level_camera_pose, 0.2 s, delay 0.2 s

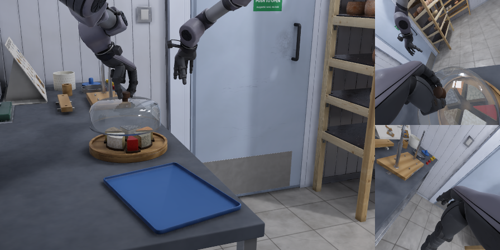R -25 318 1697, 0 100 0, -24 0 97, 96, tips 15 -12 123, 26 105 124, 5 106 125, -16 106 122, -40 102 103. L -191 291 1307, 0 100 0, -57 0 -82, 23, tips 15 -25 124, 22 -63 126, 5 -63 125, -12 -43 56, -28 -40 51. Base. Camera 466, 0 29 96, 100 0 0
R494579674500600500476500597096t500500500i500500500m500500500r500500500l500500500 L452573577500600500443500418023t500500500i500500500m500500500r500500500l500500500 B500500500

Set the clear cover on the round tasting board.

L454573572500600500442500419008t503474491i499515495m500511495
